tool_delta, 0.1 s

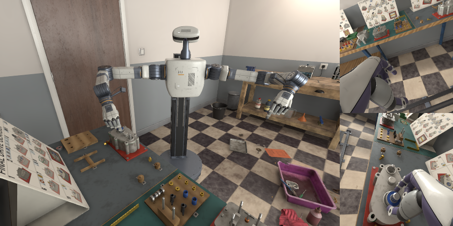R -265 431 753, 21 97 9, 37 1 -93, 23, tips 15 20 124, 15 71 125, 6 44 67, -10 41 60, -22 40 54. L 535 355 782, -26 95 17, 57 1 82, 41, tips 15 -8 124, 15 -85 126, 7 -44 74, -10 -40 66, -21 -39 60. Base. Camera 1379, 0 41 91, 100 -1 0

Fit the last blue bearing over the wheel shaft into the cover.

R499500506500500500485t500506499i501495499m500500500r500500500l500500500 L500500500500500500501t500500500i500500500m500500500r500500500l500500500 B500500500
